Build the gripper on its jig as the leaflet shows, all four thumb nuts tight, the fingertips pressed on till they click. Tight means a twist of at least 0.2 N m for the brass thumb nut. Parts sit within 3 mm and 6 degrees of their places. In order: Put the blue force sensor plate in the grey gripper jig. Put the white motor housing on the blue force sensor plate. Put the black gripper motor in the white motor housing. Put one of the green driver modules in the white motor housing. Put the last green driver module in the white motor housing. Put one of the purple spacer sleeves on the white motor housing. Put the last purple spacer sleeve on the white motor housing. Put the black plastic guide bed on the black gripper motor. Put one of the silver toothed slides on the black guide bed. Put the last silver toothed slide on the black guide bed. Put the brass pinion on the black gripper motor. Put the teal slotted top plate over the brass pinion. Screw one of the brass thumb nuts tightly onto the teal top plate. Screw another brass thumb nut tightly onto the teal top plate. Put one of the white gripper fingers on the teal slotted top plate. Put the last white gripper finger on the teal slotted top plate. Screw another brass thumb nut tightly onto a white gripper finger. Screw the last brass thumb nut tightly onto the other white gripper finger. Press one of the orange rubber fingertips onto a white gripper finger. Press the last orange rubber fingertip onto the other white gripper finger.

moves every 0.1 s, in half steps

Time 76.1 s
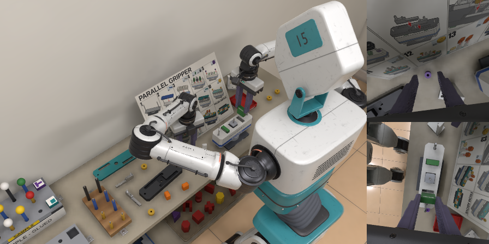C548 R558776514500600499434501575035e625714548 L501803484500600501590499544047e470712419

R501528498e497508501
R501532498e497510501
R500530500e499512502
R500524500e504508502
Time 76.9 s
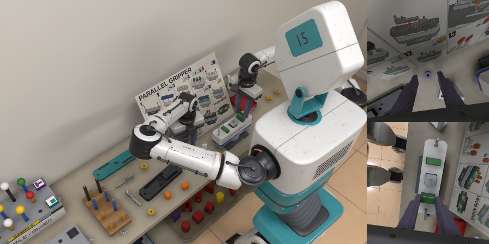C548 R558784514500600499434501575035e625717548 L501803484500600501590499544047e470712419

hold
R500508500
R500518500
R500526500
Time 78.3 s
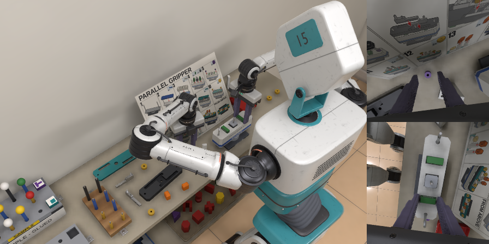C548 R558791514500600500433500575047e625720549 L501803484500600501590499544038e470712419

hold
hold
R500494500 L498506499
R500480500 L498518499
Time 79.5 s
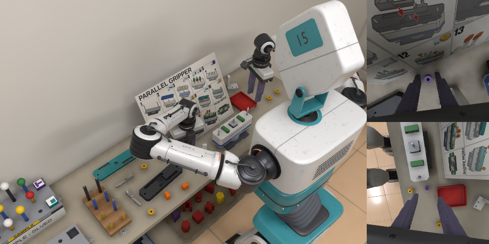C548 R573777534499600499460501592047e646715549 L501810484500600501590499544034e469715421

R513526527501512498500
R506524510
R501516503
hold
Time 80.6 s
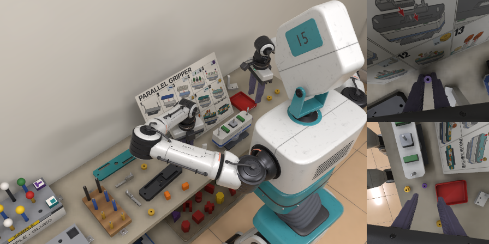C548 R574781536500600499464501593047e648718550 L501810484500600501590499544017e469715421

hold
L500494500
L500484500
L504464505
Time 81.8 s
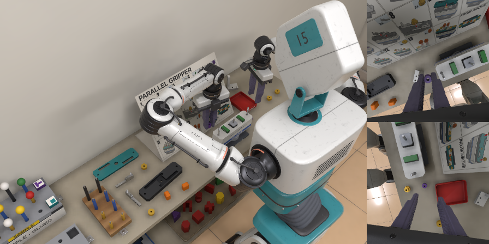C548 R574781536500600499464501593047e648718550 L524774491500600501590500544016e478697430

L553462507501500498500
L542476506
L529490504e517486516
L517502502
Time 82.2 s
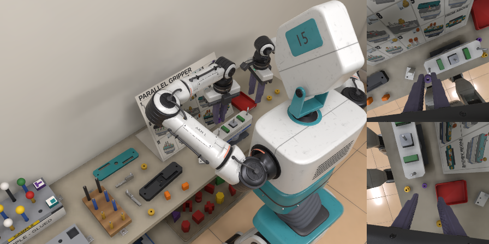C548 R574781536500600499464501593047e648718550 L532770492500600502590499544016e483693435

L508512502
L502512501
hold
hold
hold
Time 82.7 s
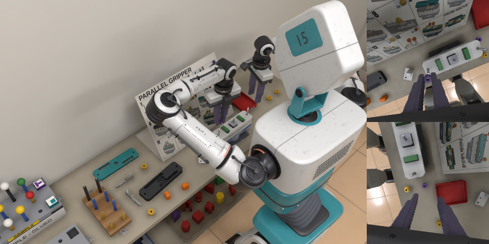C548 R574781536500600499464501593047e648718550 L533771492500600502590499544016e483693436

L499516502
L501530503
L502534501
L502530501
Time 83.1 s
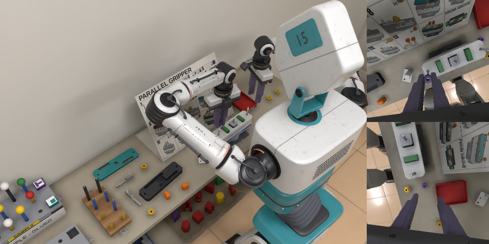C548 R574781536500600499464501593047e648718550 L533776493500600502590499544016e483695437

L502524501
L500516500
L500510500
hold
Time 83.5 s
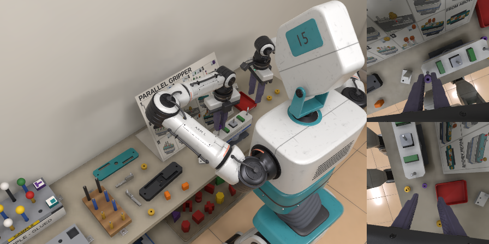C548 R574781536500600499464501593047e648718550 L533780492500600502590499544016e482697438

hold
hold
L499514502
L499530502
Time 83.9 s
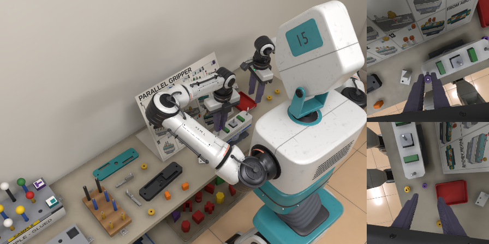C548 R574781536500600499464501593047e648718550 L533782492500600502590499544016e482698439

L499542502e500512509
L499548502
L499550502
L499522502
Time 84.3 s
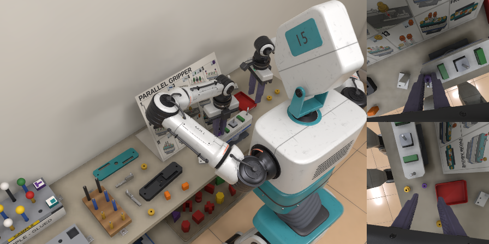C548 R574781536500600499464501593047e648718550 L533790492500600501590499544016e482701441

L499508502
R500500500
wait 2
R500500500500500500487 L499504502500500500513
hold
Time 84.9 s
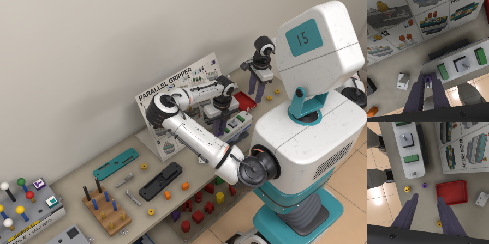C548 R574781536500600499464501593047e648718550 L533791492500600502590499544016e482701441

hold
hold
hold
hold
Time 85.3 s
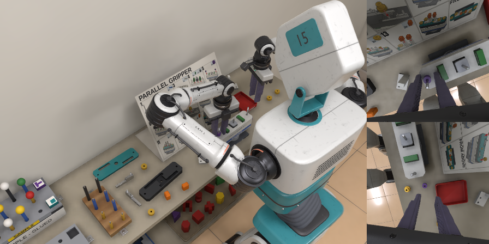C548 R574781536500600499464500593034e648718550 L533791493500600502590499544029e482701441

L498500499
L498490499
R500504500 L496476498
R500514496500498500500 L497452496500502500500
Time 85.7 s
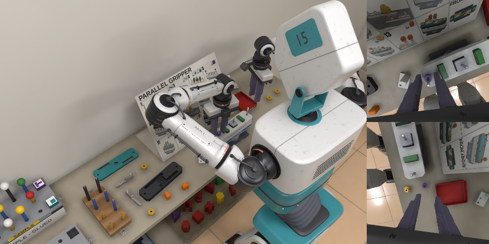C548 R574781536500600499464501593034e648718550 L533787492500600502590499544029e482701440

R498528490500496500500 L496434495500506500500
R496548486500492500500 L485430485500514500500
R498566483500488500500 L470438475498522499500e485478451
R497566485500490500500 L451464461498534499500
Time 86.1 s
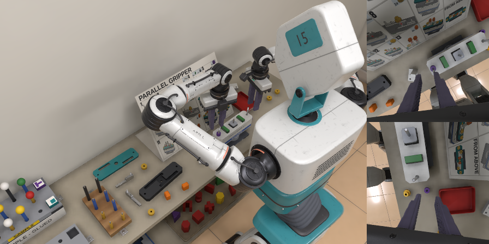C548 R574793533500600499458501591034e647722550 L528773489501600502595499532029e480695433

R498556490501494503500e497520501 L433492447499542502500
R498538495e500510500 L416516436499550502500
R498522499500498500500 L406532430499556502500
R500510500 L403544427499558502500
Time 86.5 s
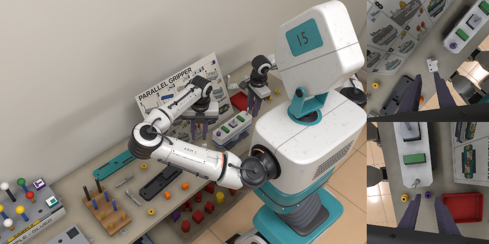C548 R573800532500600499455500590034e646725550 L510777474501600502600500493029e471702413

R500504500 L404546429499556502500
L406546430499554502500
L409546432499552502500e501544403
L419546439498548504500e507534418
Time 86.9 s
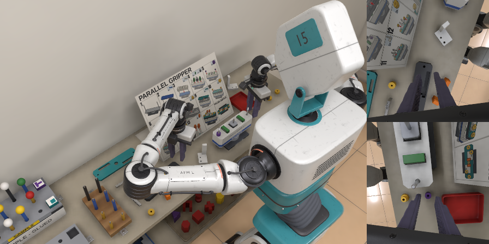C548 R573800532500600499455500590034e646726550 L490788459501600502589500455029e468715389

L428542448498542504500
L439536457499536502500
L451532465499530502500
L466530475499520502500
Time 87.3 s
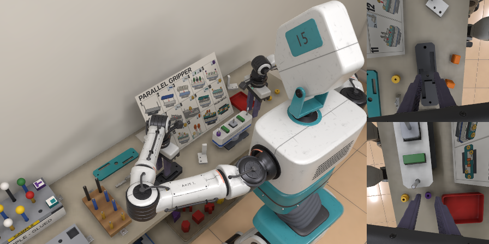C548 R573800532500600499455500590034e646726550 L478795450501600501575500434029e470721376

L479530484499512502500
L489524494
L496518498
hold
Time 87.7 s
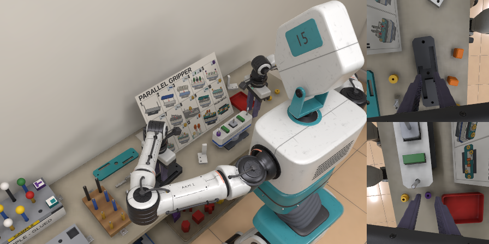C548 R573800532500600499455500590034e646726550 L476800449500600501573501431029e471723374

hold
hold
R499514502
R499528502
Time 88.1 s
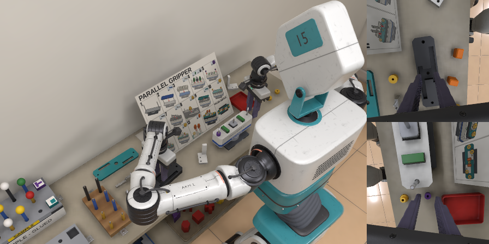C548 R573802532500600500455500590034e646726550 L476800449500600501573501432029e471723374

R500538500
R498538499
R500530500
R500518500
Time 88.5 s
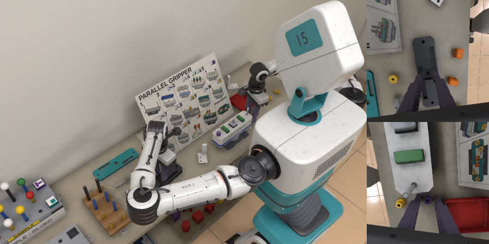C548 R573809532500600499455500589034e645730550 L476800449500600501573501432029e471723374

R500508500
hold
hold
R500500500500500500466
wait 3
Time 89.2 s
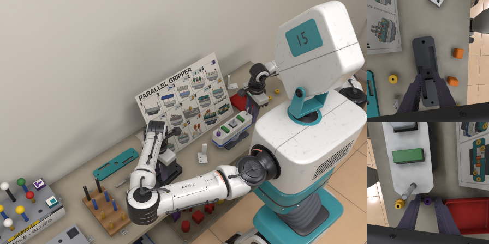C548 R573810532500600499455500590026e645730550 L476800449500600501573501432029e471723374

hold
hold
R500494500
R500482500
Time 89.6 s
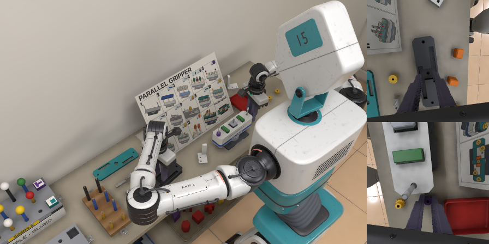C548 R573810532500600499455500590017e645730550 L476800449500600501573501432029e471723374

R503460499
R505434496
R504408488
R501390485e499446497
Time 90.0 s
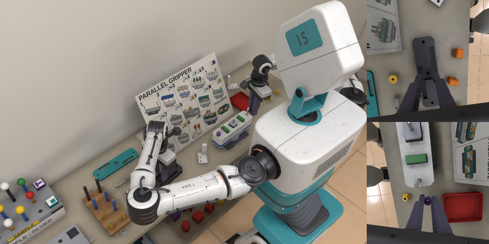C548 R574796531499600500455500590017e647724550 L476800449500600501573501432029e471723374

R493390478e488440496
R483402473e471452496
R475422471e462462496
R470442471
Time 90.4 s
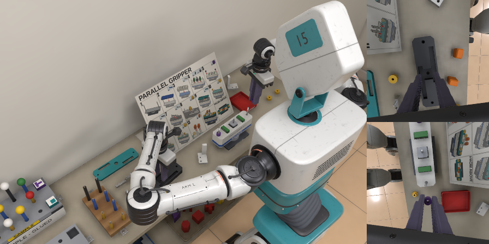C548 R571775525500600500455500589017e642714549 L476800449500600501573501432029e471723374

R473462474
R479482480
R486500488
R491510495
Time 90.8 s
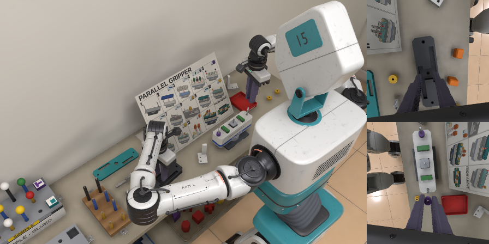C548 R566770521500600500455500590017e636710548 L476800449500600501573501432029e471723374

R498512499
hold
R500502500
hold
hold
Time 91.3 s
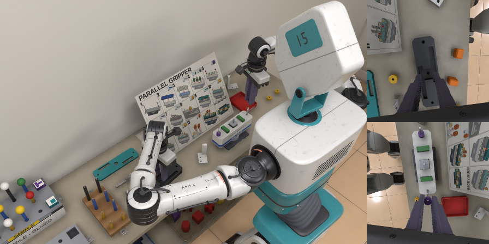C548 R566771521500600499455500590017e635711549 L476800449500600501573501432029e471723374

hold
R498514499
R499530497
R499534497
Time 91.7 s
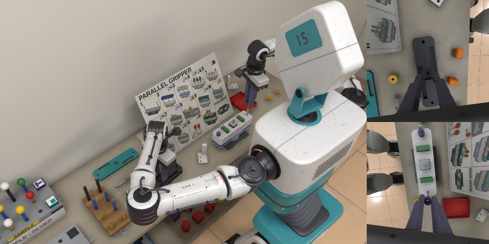C548 R565775520500600499455501589017e635713549 L476800449500600501573501432029e471723374

R498530499
R498524499
R500516500
R500510500
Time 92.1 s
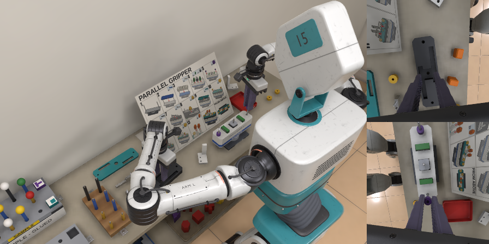C548 R565780520500600499455500590017e635715549 L476800449500600501573501432029e471723374

R500504500
hold
hold
R500514500
R500530500
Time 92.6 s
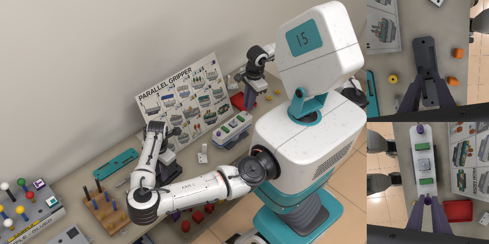C548 R565781520500600499455500590017e635716549 L476800449500600501573501432029e471723374

R500540500
R498542499
R500534500
R500522500
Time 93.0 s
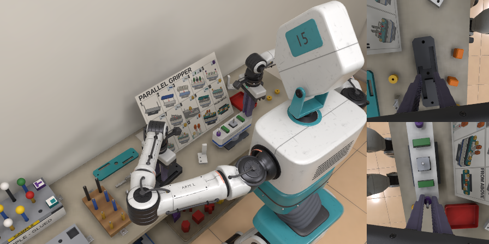C548 R565789520500600499455501590017e634720550 L476800449500600501573501432029e471723374

hold
hold
hold
R500504500498500499513 L499502502500500500540
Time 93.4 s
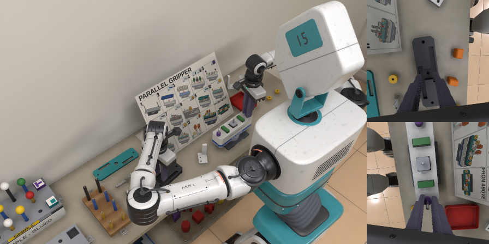C548 R565790520500600500455500590017e634721550 L476800449500600501573501432029e471723374

L499500502500500500540
L500500500500500500540
L500500500500500500536
R500500500
